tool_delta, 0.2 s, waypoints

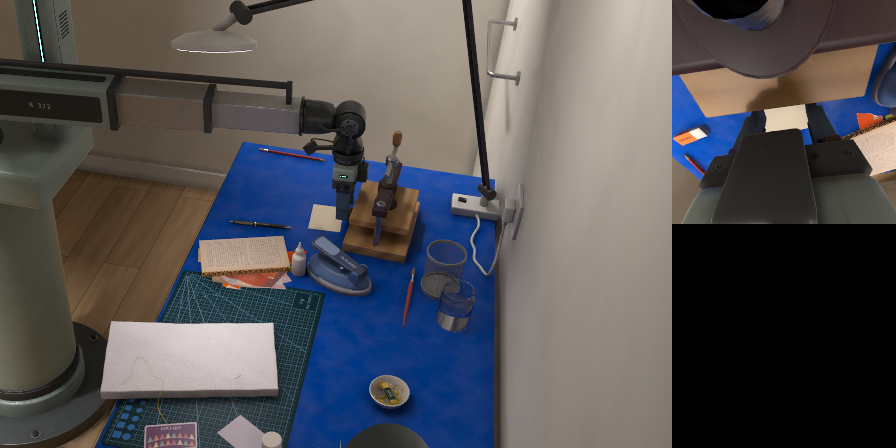R 102 1076 1486, 3 100 -5, -18 -4 -98, 57. Camera 1119, 5 60 80, 100 -8 0

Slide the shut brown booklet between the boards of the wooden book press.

R499500498500502498500
